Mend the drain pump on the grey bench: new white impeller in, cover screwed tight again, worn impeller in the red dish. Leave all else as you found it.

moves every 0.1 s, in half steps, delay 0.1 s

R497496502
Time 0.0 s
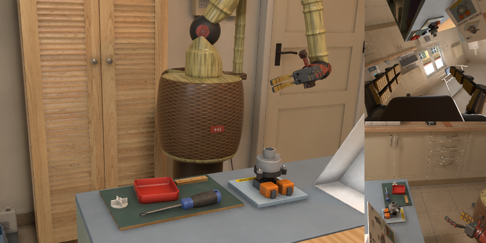C515 R597550590439507421573468440132e606446652

B503498500
B511491500
R498498497 B521484500
B529478500
B533475499
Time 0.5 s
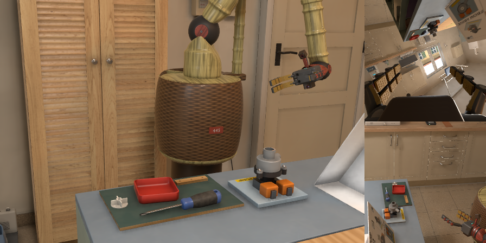C515 R594550580439507421573468440132e603446642

R497498500 B532476499
B527480500
B518487500
hold
hold
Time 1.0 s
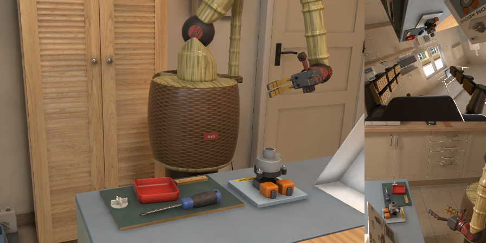C515 R589550566438507422573468440132e599447629

hold
hold
hold
hold
hold
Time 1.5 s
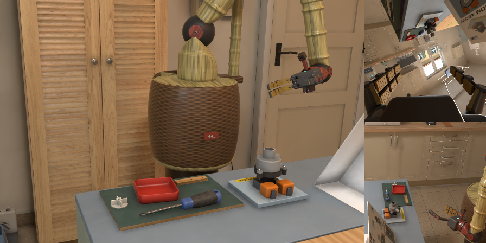C515 R589550566438507422573468440132e599447628

hold
R487500490507508499460
R473504473516516500460
R461510454526522500460
R452514441536528500500
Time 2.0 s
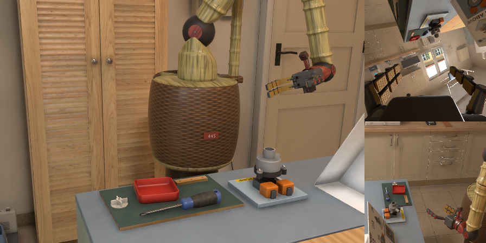C515 R585552561431514430567476429132e596444621

R439516428545534495500
R431518419550536489460
R428520414550534483460
R429520413550530479460
R431520412546524474460
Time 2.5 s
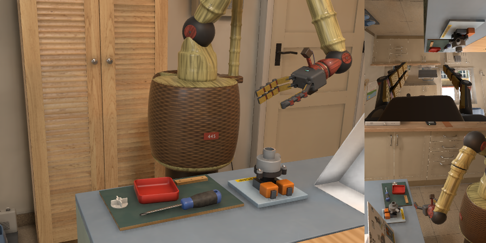C515 R567558538417546469539509408094e579438596

R431520412541520468460
R432520413536518464500
R431520412530514461500
R431520409524510459500
R431518409517508456500
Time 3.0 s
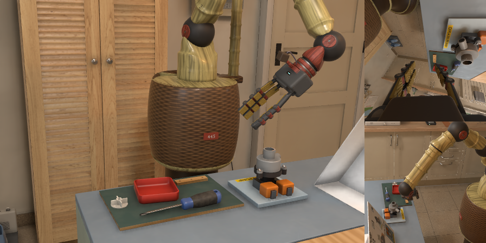C515 R548565513436576502531529409054e556437576

R431520409509504457500
R431520409502502458500
R434520409494502459500
R435522411489500463500
R437528417485498468500
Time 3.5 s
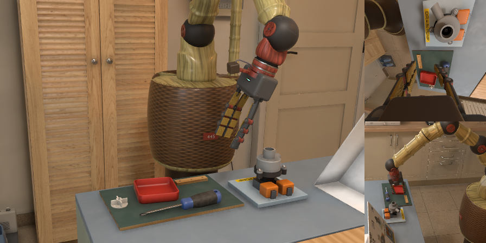C515 R530571487469595506537517409054e534439564

R442536423482498474500
R457546442482498481500
R473552463486498488500
R489550486
R499538498
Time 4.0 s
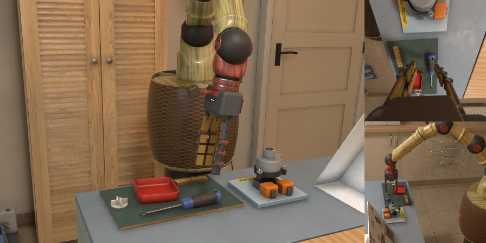C515 R519584473484599494540501408054e523447557

R505520503
R505504506
R502498506497500500500
hold
hold
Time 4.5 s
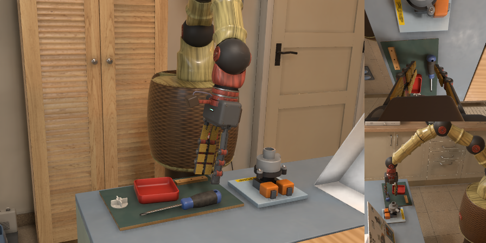C515 R519587473484599493540500408054e524448556

hold
hold
R502494503
hold
R501494504
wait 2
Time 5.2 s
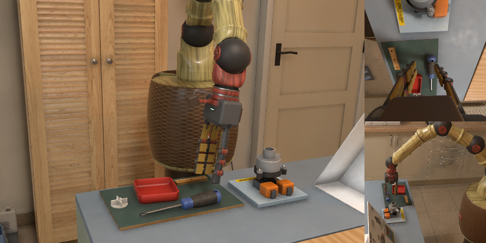C515 R519586473484599493540500408054e524448556

hold
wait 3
R496508485
R492524471
R491542469
R493548475
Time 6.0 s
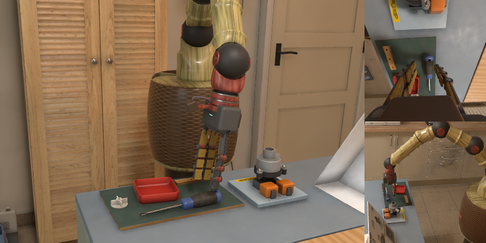C515 R518590469484599493540500408054e523452554

R497542487
R500528497
R501512504
hold
hold
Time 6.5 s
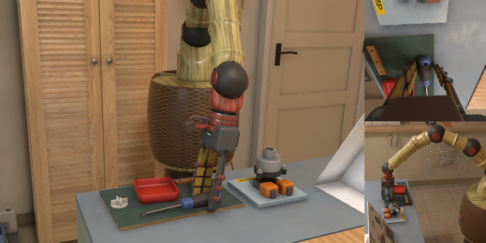C515 R518599466484599493540500408054e523460549

R501498502500500500473
R501498502
hold
hold
hold
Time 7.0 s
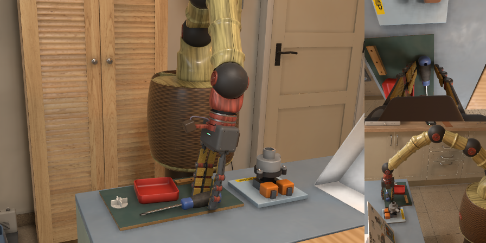C515 R518599466484599493540500408048e523460549

hold
hold
hold
hold
hold
R498476501500502497500
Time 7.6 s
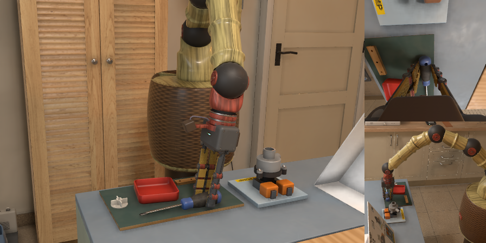C515 R518599466484599493540500408033e523460549

R498454501501502492500
R493434498504506476500
R489430499508512461500
R485420494511514446500
R484416490512516435500
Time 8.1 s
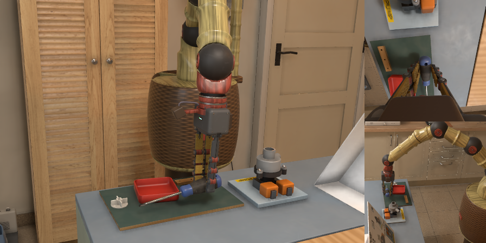C515 R516586466505600498533496406033e512453552

R483414488513518429500
R483420488513518429500
R484432490513518429500
R485444491513518429500
R485458494513518429500
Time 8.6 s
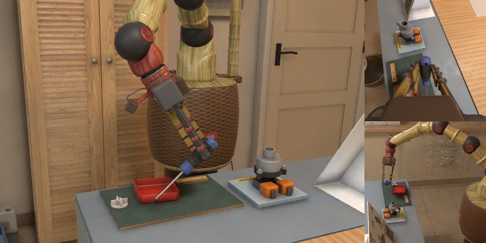C515 R512566462563577503513494401033e489463549

R485470497513518432500
R488486497508516443500
R490500497505512455500
R497512502503506475500
R501520504
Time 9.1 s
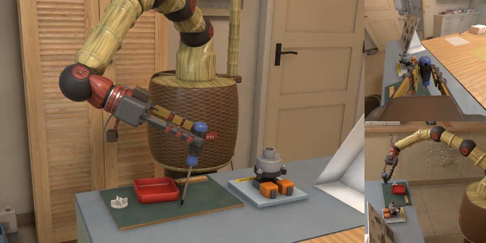C515 R508562460593537498498500400033e477483546

R501512504500502510500
R499506506501500524500
R498506504501500537500
R500506503502500544500
R500506503503500549500
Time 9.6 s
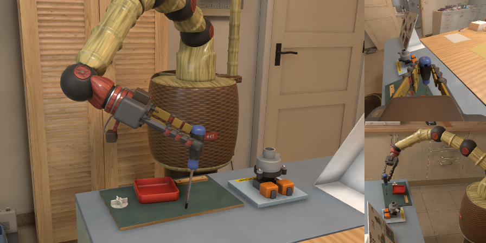C515 R508563460585552498498500400033e481472548

R498506504501500550500
R499506506501500550500
R499506506500500548500
R499506506501500547500
R499506506501500547500
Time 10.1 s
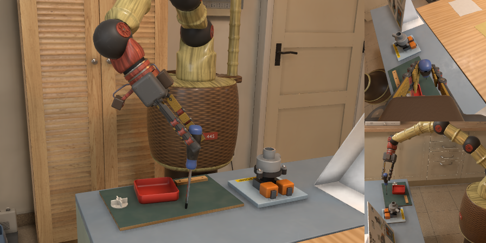C515 R508563460555584499497500400032e494456552

R499508506503500549500
R499508506501500550500
R501508507501500550500
R501510507501500547500
R499510506502500539500
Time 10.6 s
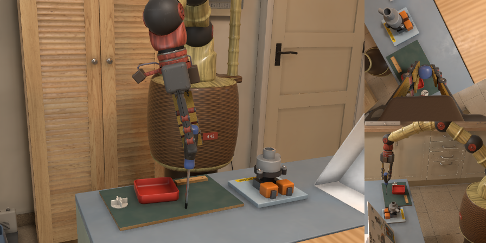C515 R507564460514599499497500400031e508448555

R498508504502500529500
R499508506501500517500
hold
R499506506
hold
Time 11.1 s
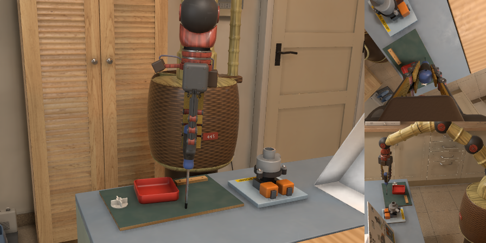C515 R507564460496600499497499400031e513448555

hold
hold
hold
hold
R497484505500500497490
R492458503501500494500
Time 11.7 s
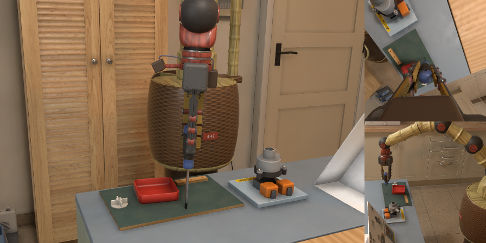C515 R507564460496600500497500400031e513448554

R493428501
R499416506499506498500
R513424513499528498500
R526438520499552498500
R534454527497576500500
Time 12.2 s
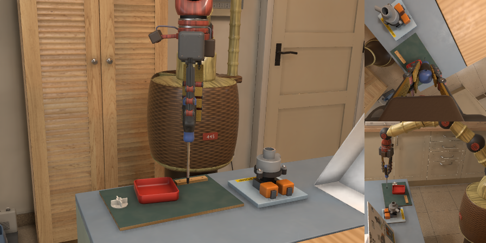C515 R508546462500600499477499403031e513439562

R538464536497594500500
R540472545495604497500
R543476548493606495500
R542480551492608493500
R542482551493608491500
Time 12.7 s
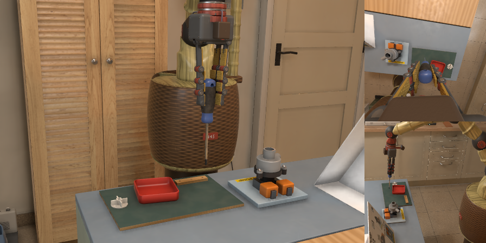C515 R518540472499600494411496454031e517429571

R541484549493608488500
R540486548496608488500
R542486544499608486500
R541486539502608486500
R542486538505608486500
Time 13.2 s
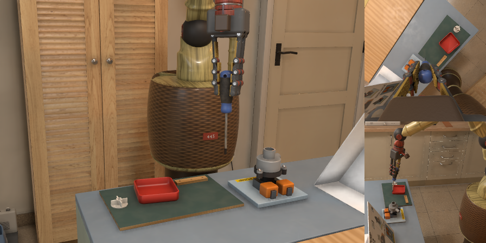C515 R530536485501599488420508560031e521419586

R543486532507610487500
R545486528509610488500
R545488528510608490500
R547488527509608493500
R547488527509608495500
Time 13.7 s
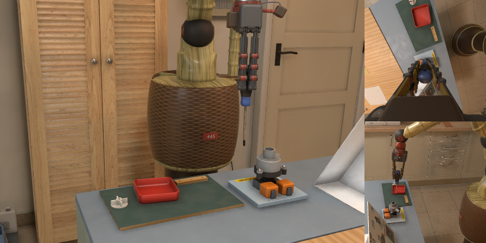C515 R543534493501600494511506599031e526417589

R547490527510602497500
R543494525508594497500
R534500524504580499500
R526504520503564500500
R518504516502546499500
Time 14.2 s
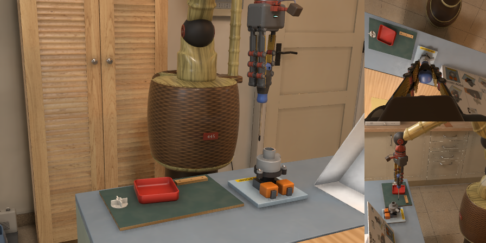C515 R554534499500600499580500560031e530417590

R510502510502530499500
R504498505
Re504496489
R498496501499500498500
hold
